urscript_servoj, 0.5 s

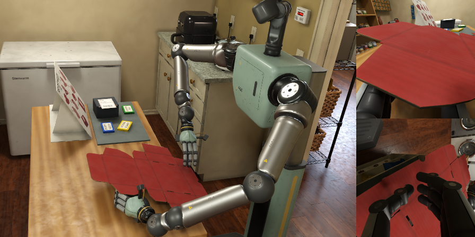R joints 72 64 -124 131 -11 -12 49, 316 -83 879, 11 69 -71, 13 70 70, 5, tips 0 -12 145, 23 10 147, 0 10 147, -23 10 146. L joints 44 36 -71 59 -11 49 124, 656 98 906, 34 -94 -8, -93 -32 -17, 4, tips 0 12 145, 23 -10 147, 0 -10 147, -23 -10 147. Torso joints 805. Base. Camera 893 1242 1821, -32 -84 -45, -95 31 9
servoj([1.2588, 1.1083, -2.1696, 2.2880, -0.1995, -0.2112, 0.8538]) # right
rq_move(245) # right
set_thumb([0.000, -0.012, 0.145]) # right
set_index([0.023, 0.010, 0.147]) # right
set_middle([0.000, 0.010, 0.147]) # right
set_ring([-0.023, 0.010, 0.146]) # right
servoj([0.7612, 0.6322, -1.2332, 1.0291, -0.1908, 0.8600, 2.1596]) # left
rq_move(247) # left
set_thumb([0.000, 0.012, 0.145]) # left
set_index([0.023, -0.010, 0.147]) # left
set_middle([0.000, -0.010, 0.147]) # left
set_ring([-0.023, -0.010, 0.147]) # left
set_torso([0.805])
set_base([0.000, 0.000, 0.0000])

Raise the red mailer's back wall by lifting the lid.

servoj([1.1867, 0.9912, -2.0493, 2.3573, -0.0066, -0.7225, 1.2377]) # right
rq_move(247) # right
set_thumb([0.000, -0.011, 0.145]) # right
set_middle([0.000, 0.011, 0.146]) # right
servoj([0.7756, 0.6388, -1.2798, 1.0346, -0.1293, 0.8612, 2.2073]) # left
set_thumb([0.000, 0.012, 0.146]) # left
set_ring([-0.023, -0.011, 0.147]) # left
